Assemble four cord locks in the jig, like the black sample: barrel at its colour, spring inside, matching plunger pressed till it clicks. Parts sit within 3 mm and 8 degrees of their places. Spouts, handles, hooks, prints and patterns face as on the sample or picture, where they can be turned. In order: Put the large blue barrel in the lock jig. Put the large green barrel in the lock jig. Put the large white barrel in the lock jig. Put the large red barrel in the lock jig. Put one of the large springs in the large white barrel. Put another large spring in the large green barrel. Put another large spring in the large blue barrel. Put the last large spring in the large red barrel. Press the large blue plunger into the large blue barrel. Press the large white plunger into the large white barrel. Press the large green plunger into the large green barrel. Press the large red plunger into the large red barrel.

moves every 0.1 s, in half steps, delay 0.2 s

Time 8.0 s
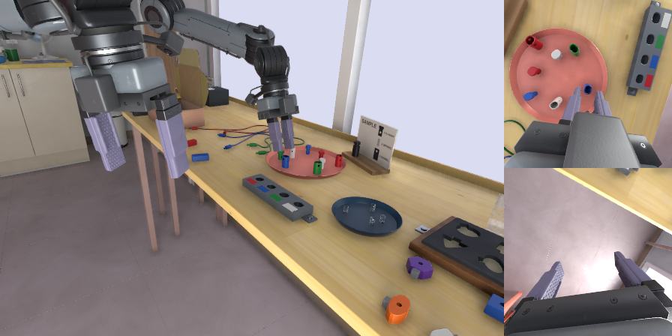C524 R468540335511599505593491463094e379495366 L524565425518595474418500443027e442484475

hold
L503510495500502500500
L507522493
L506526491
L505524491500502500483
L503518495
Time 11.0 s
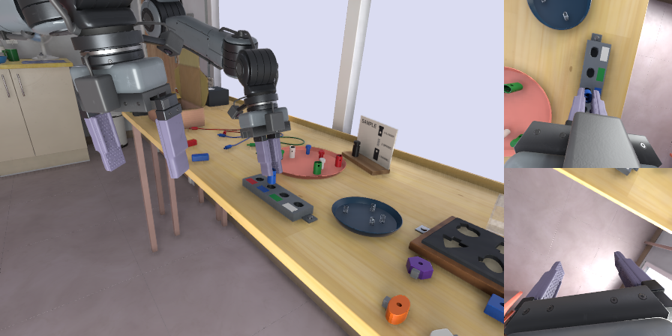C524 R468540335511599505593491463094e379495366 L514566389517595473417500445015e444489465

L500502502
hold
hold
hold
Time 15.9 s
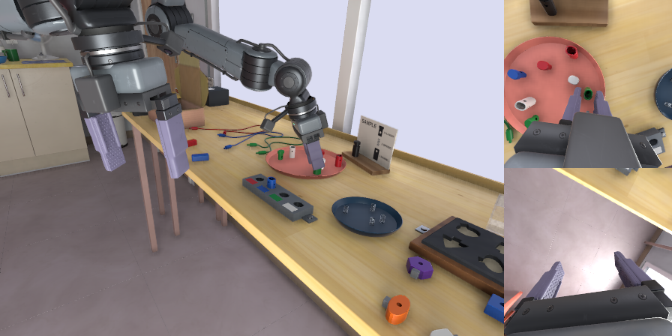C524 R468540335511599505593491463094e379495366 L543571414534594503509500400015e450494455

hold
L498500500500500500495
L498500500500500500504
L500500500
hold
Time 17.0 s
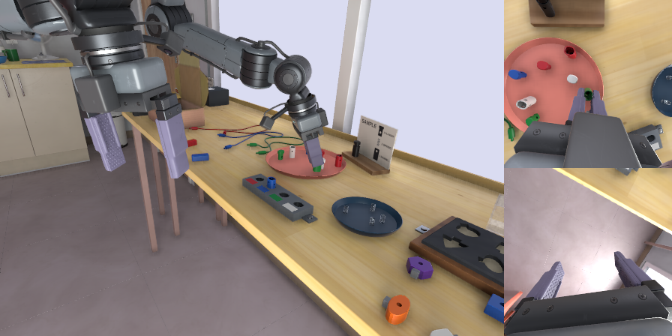C524 R468540335511599505593491463094e379495366 L542568412534594501504500400015e448493457

L461494442500556500500
L461494442498556502500
L457496443498558502500
L457498443500558500500
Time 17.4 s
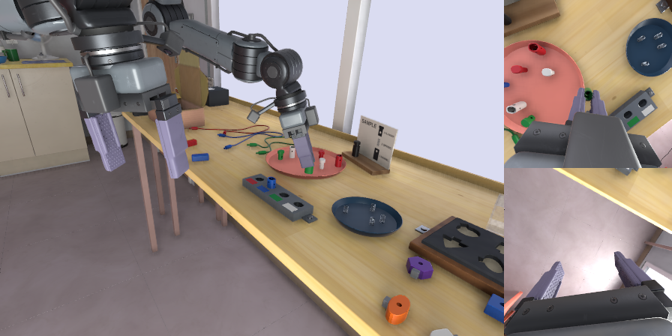C524 R468540335511599505593491463094e379495366 L533566400532594488463500407015e446492460

L458498445500556500500
L462496448498550500500
L465498451498542502500
L476506468500526502500
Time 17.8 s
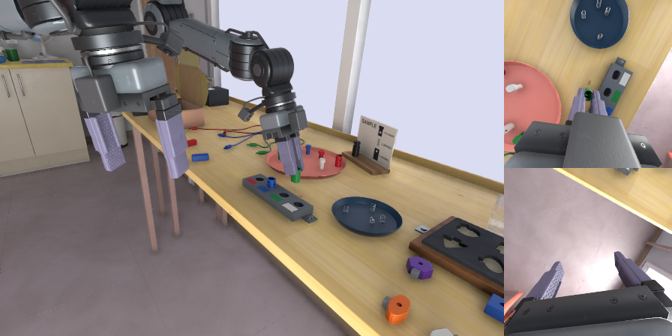C524 R468540335511599505593491463094e379495366 L524565387523594476427500431015e447492460

L489508484500510500500
L495506495
L498502498
hold
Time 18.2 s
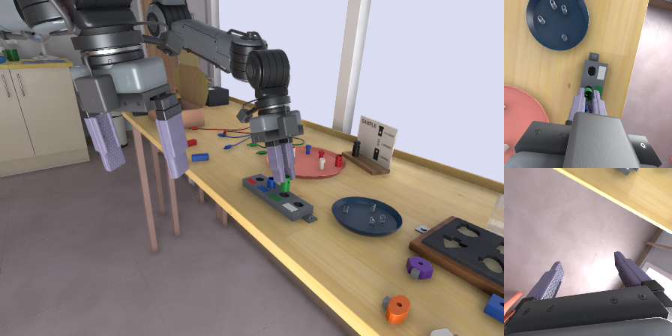C524 R468540335511599505593491463094e379495366 L520566381518594472417500445015e449492459

hold
L500506500
L500512500
L500514500
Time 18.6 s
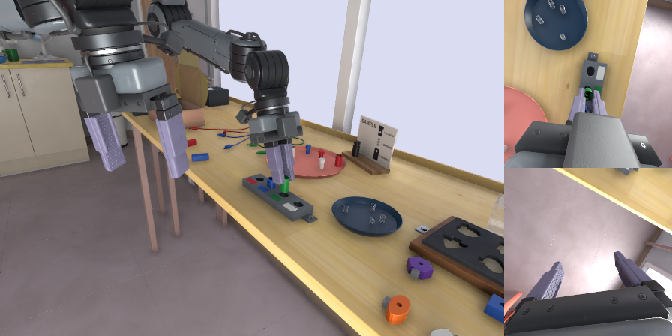C524 R468540335511599505593491463094e379495366 L519566381518594472417500444015e449492459

L500512500
L500512500
L500512500
L500512500
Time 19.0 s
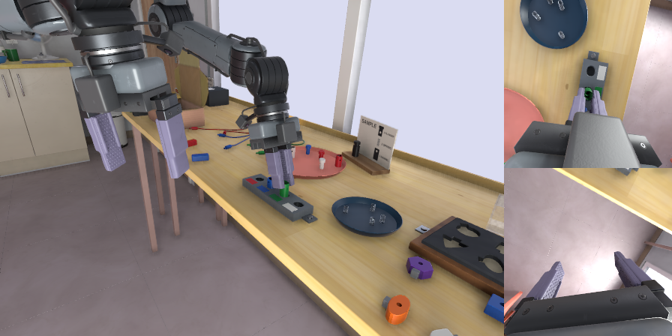C524 R468540335511599505593491463094e379495366 L519569381518594472417500444015e450493459

L500510500
hold
hold
L500502500500500500513
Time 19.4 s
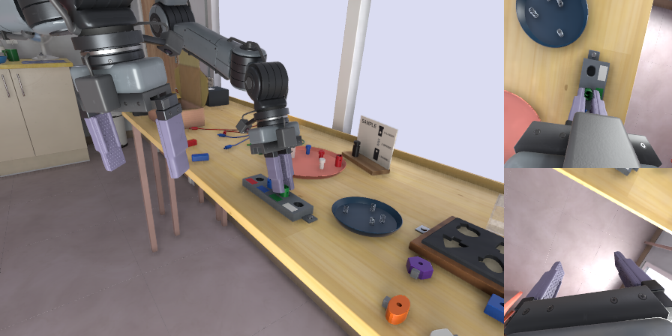C524 R468540335511599505593491463094e379495366 L519571381519594472417500444015e451493459

hold
hold
hold
hold
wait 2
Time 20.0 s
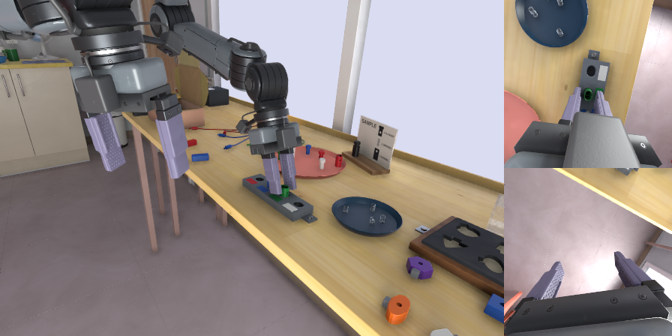C524 R468540335511599505593491463094e379495366 L519571381518594472417500444028e451493459

hold
L501486504500498500500
L502472510500494500500
L507472527500474500500
R500500500 L512478545500454500500
L513488550500444500500
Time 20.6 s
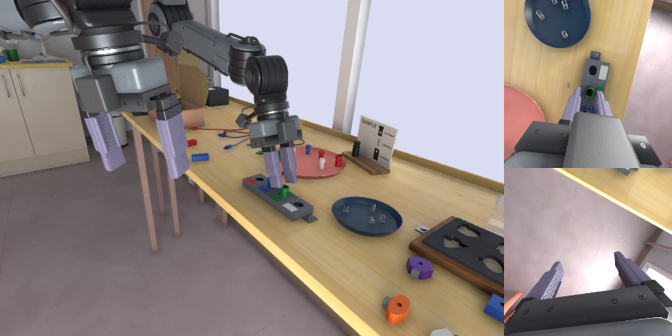C524 R468540335511599505593491463094e379495366 L520567384521594474423500437028e448492460

L513496550500442500500
L513498549502442500500
L513498549502442500500
L513498550500442500500
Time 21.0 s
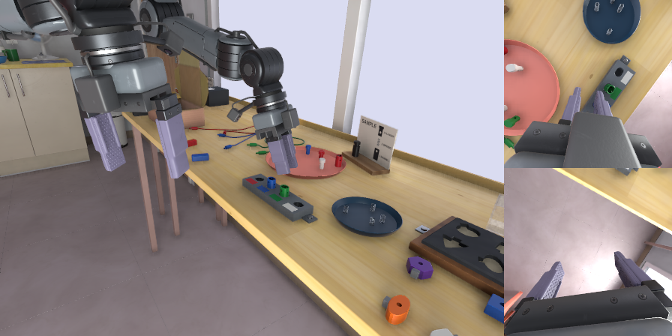C524 R468540335511599505593491463094e379495366 L523565395530594485457500410028e443490463

L511500551500442500500
L511500549502442500500
L511498549502442500500
L511498551502442500500
